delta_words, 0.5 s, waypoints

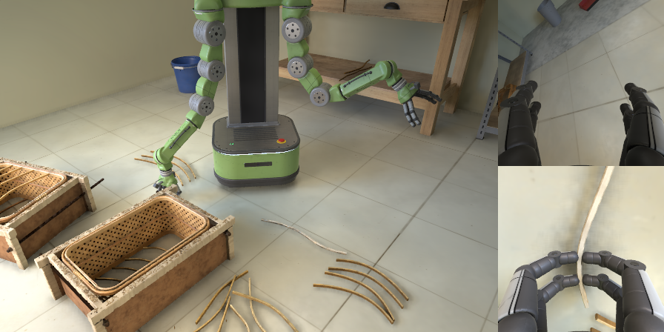R -432 1119 1586, 0 100 0, -86 0 51, 3, tips 20 -10 130, 18 9 130, -18 9 130, -18 -10 130. L 747 651 1528, 69 64 -34, -71 48 -52, 126, tips 18 74 147, 18 -74 147, -18 -74 147, -18 74 147. Camera 1130, -1 51 86, 100 3 0

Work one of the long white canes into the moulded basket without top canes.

R left 22 up 193 near 60 tipnear 12 ccw 2 tipleft 11 close 3t499518486i500474479m500473478r500527478 L right 0r500500500
